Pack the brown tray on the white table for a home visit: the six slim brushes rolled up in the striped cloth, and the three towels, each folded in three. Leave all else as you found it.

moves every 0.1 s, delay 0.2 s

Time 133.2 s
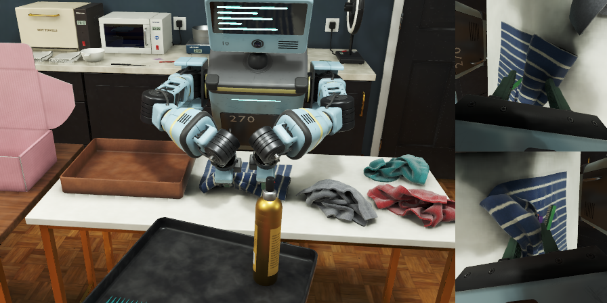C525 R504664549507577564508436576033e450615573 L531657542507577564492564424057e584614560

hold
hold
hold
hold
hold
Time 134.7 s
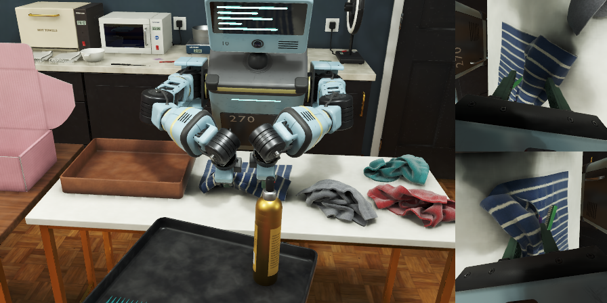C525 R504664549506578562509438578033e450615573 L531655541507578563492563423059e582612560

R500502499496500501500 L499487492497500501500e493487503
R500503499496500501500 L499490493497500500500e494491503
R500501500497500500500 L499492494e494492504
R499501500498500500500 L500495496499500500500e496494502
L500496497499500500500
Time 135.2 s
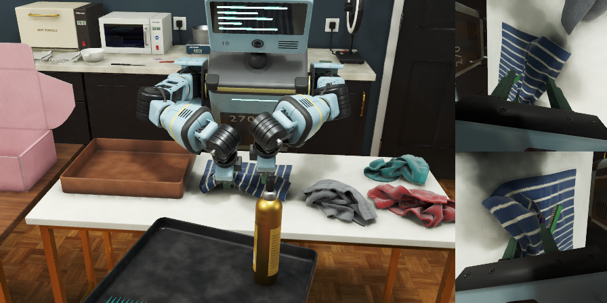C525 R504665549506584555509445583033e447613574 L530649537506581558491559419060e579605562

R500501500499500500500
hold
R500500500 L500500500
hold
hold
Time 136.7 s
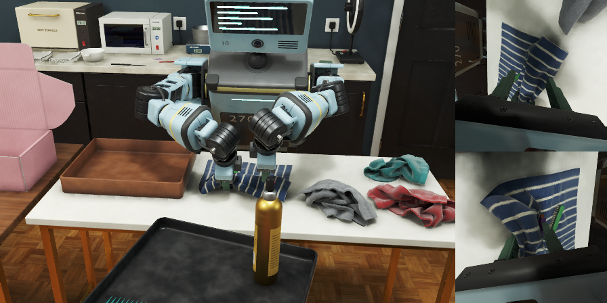C525 R504666549506585553509447584043e446613575 L530647535506582557491558419060e578604562

hold
R500498499 L501500501498500500500
R500495498 L502500502496500501500
R500492496 L503500503494500501500
R500490494499500500503 L504500504491500501497
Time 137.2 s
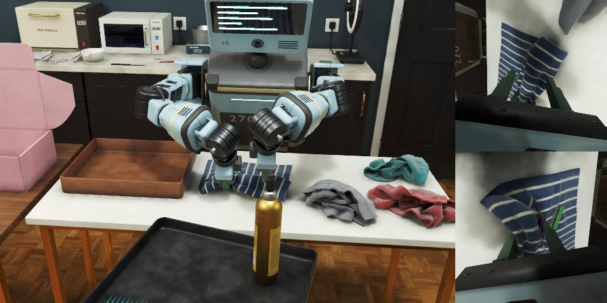C525 R504665549506585553509447584046e446613575 L530647536506582556491557418060e579603562

R499487492 L505499505488500501500
R499485491499500500500 L507499506487500501500e529480504
R499485491499500500500 L507499507487500502500e529480506
R499485491498500501500e507489500 L507499507487500502500
R499485493497500501500e504488501 L507499507487500501500
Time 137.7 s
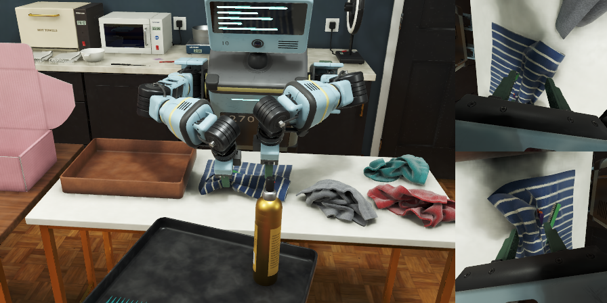C525 R504659545506585552509448585049e448610574 L533647538505591541490541409057e592596563

R498485495496499500500e500487502 L506498506487500501497
R495487498493500501500e492487504 L505498505489500501500
R494488501489500501497 L504495504491500501497
R493489505485500501500 L502494504493500501500
R492489508483500502497 L501494503494500501497e509497503
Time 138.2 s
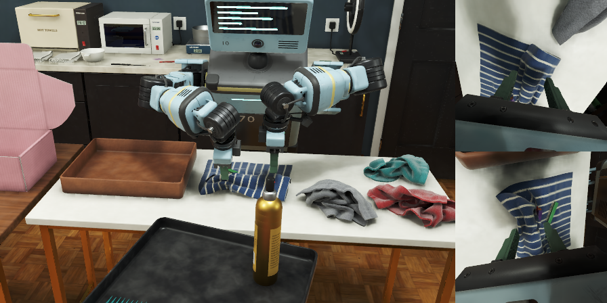C525 R502652542505589545509454588049e449604575 L536647542502598518490518402054e604587566

R491489510483500502497 L502494503494500500500e508501501
R492490510483500501497 L502495503494500500497e509502501
R493491508484500501500 L501495503495500501500e507501501
R493491507487500501500 L501495502496500501497e506501501
R495494505491500501500 L502496501497500500500e504500501
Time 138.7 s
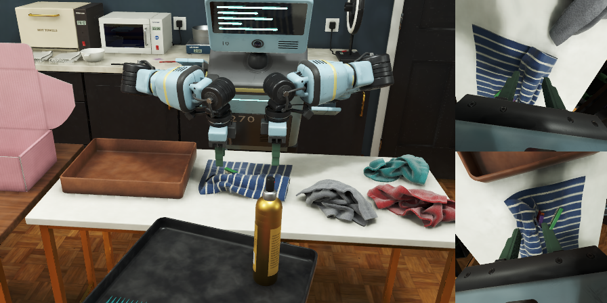C525 R498646546502599516510484598040e435595583 L538643543501600505489505401045e609586568

R497497503494500501500 L501498501498500500500
hold
R499499500
hold
R500500500 L500500500500500500497
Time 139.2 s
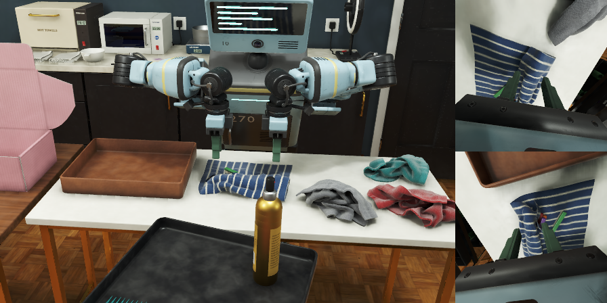C525 R496643549500600500510500599040e429591587 L538642544500600500490500401042e612586569

L500500500
hold
hold
hold
hold
hold
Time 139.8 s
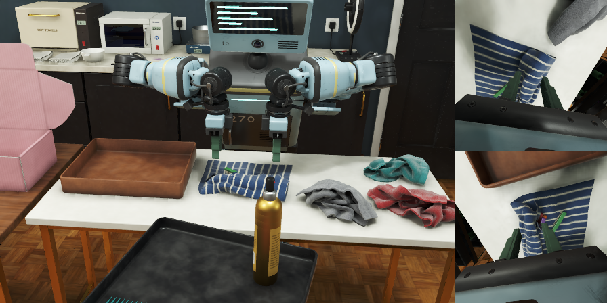C525 R496643548500600500510500599040e429591587 L538642544500600500490500401039e612586569

hold
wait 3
R499505502 L502505500500500500503
R497511504 L505511501500500500507
R495519506 L509520503
R493526508500500500503e489509503 L511526504500500500504
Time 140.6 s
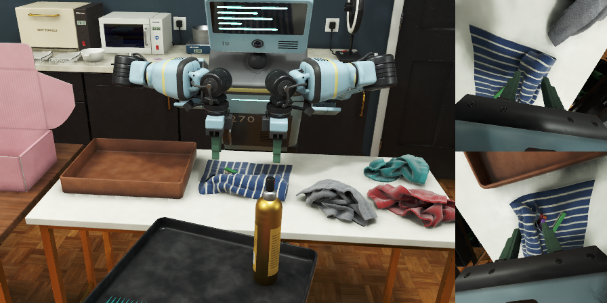C525 R495644549500600500510500599040e429592587 L539643544500600500490500401046e612586568

R492530508e489510503 L512530504
R493530508 L511530504
R495526506 L508526503
R497521503 L506521501e504506499
R499517502 L503516501
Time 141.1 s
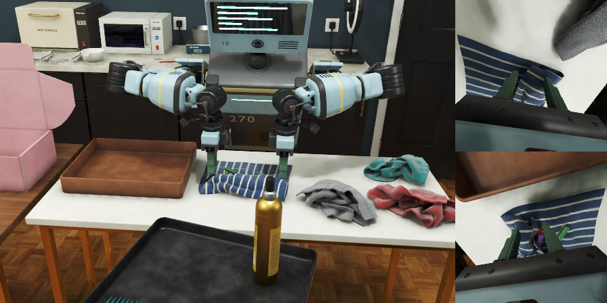C525 R492659553500600500510500599043e424597588 L544658546500600500490500401050e618592567

R499515501 L501514501500500500503
R500512500 L500512500500500500503
R500510499 L500510499
R500507500 L500507500
R500504500 L500505500
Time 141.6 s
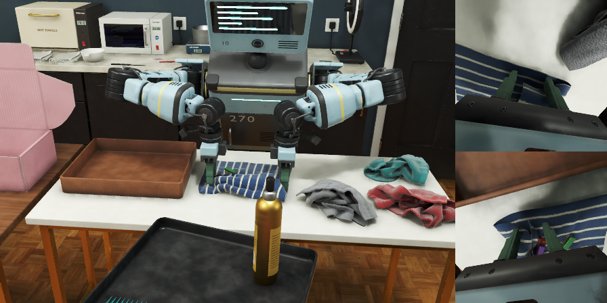C525 R491667554500600500510500599043e423602588 L545666546500600500490500401053e619596567

R500502500
hold
hold
hold
hold
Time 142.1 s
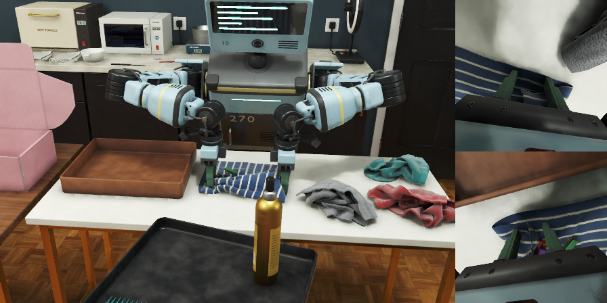C525 R491669554500600500510500599043e423603587 L545667546500600500490500401053e619597566

hold
hold
hold
hold
hold
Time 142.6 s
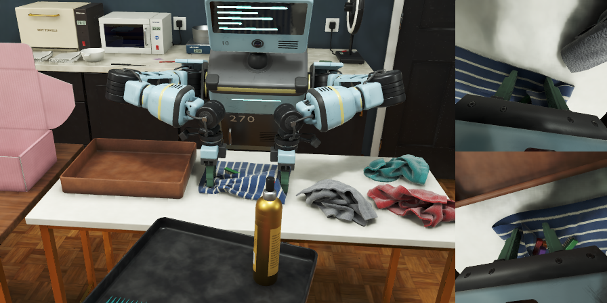C525 R491669554500600500510500599043e423603587 L545667546500600500490500401053e619597566

R500500500500500500497 L500495501500500500497
L500490501
R500500500500500500497 L499484502
L498481502
R500500500500500500497 L494485502
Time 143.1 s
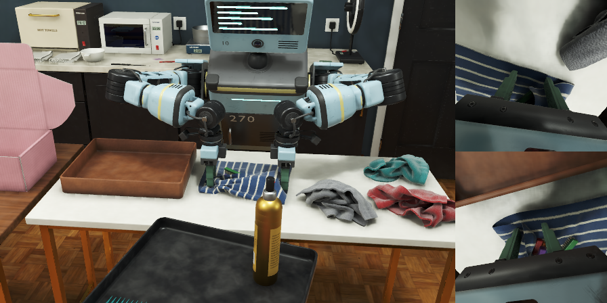C525 R491669554500600500510500599037e423603587 L545664547500600500490500401053e619596567

L490492503500500500497
R500500500500500500497 L489500503500500500496e489496498
L491505502
R500500500500500500497 L495510501
L498513500
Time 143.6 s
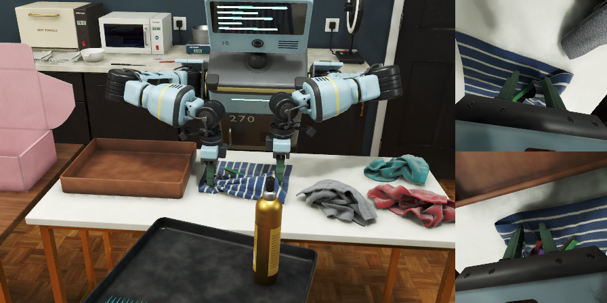C525 R491669554500600500510500599032e423603587 L541660548500600500490500401046e616593567

R500500500500500500497 L500512500
L500510500
R500500500500500499497 L500506500
hold
R500500500500500500497 L500500500
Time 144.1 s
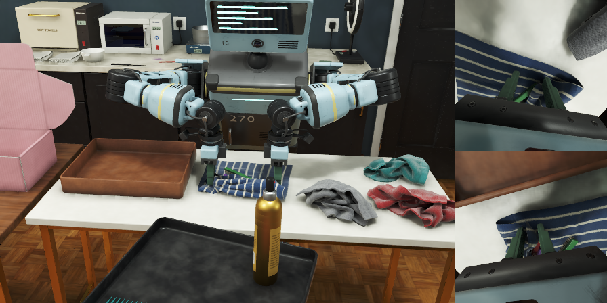C525 R491669554500600500510500599022e423603587 L541665548500600500490500401046e615596565

hold
R500500500500500500497
hold
R500500500500500500497
hold
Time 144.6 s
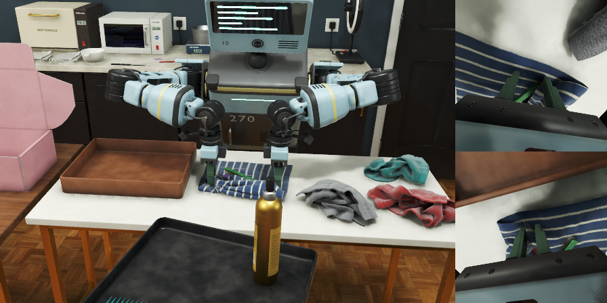C525 R491669554500600500510500599017e422603587 L541666548500600500490500401046e615596565

R500500500500500500497
hold
R500500500500500500497
hold
R500500500500500500497
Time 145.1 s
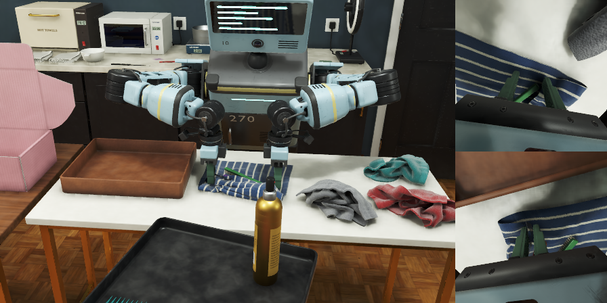C525 R491669554500600500510500599007e422603587 L541666548500600500490500401046e615596565

hold
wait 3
R500499500 L500499500
R499497499 L500497500
R499494498 L501494500
R499490496 L501491500
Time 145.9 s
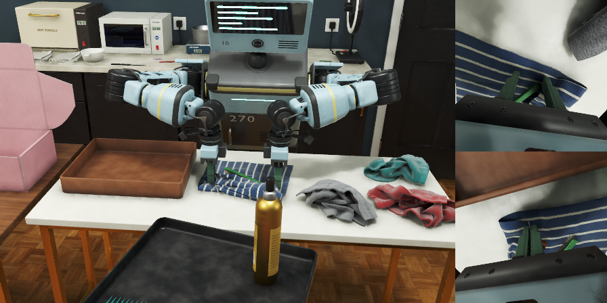C525 R491668554500600500510500599002e422603587 L541665548500600500490500401046e615596565

R499486495 L501489501
R498484494e502489502 L502488501
R498485493e501491502 L502487499
R498486492e503494500 L502487498
R497488490 L502489495
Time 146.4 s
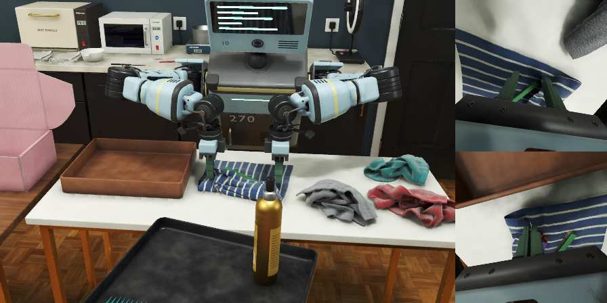C525 R491663551500600500510500599002e423600588 L541661548500600500490500401046e616594566

R497490488 L502490493500500499497
R497492486 L502490491e499494502
R496493485 L502491490500500500496e499494502
R496494484 L503491489
R497494484 L503492490
